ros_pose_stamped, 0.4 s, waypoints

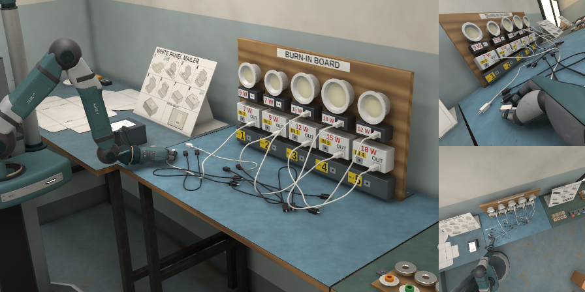R 250 526 10, -25 90 -36, 96 27 1, 0, tips 16 36 125, 16 58 126, 7 45 65. Base. Camera 1740 -667 802, -67 64 -38, 71 71 -5
pose: {position: {x: 0.2496, y: 0.5259, z: 0.0103}, orientation: {x: -0.498, y: -0.659, z: -0.344, w: 0.446}}
gripper: {position: 0.0002}
thumb: {thumb_x: 0.0157, thumb_y: 0.0360, thumb_z: 0.1247}
index: {index_x: 0.0162, index_y: 0.0575, index_z: 0.1262}
middle: {middle_x: 0.0065, middle_y: 0.0449, middle_z: 0.0648}
base: {forward: 0.0000, left: 0.0000, turn_left: 0.000}

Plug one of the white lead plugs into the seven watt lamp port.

pose: {position: {x: 0.2489, y: 0.5221, z: 0.0222}, orientation: {x: -0.497, y: -0.660, z: -0.344, w: 0.445}}
gripper: {position: 0.0000}
thumb: {thumb_x: 0.0167, thumb_y: 0.0558, thumb_z: 0.1177}
index: {index_x: 0.0191, index_y: 0.0367, index_z: 0.1182}
middle: {middle_x: 0.0065, middle_y: 0.0449, middle_z: 0.0646}
base: {forward: 0.0000, left: 0.0000, turn_left: -0.001}
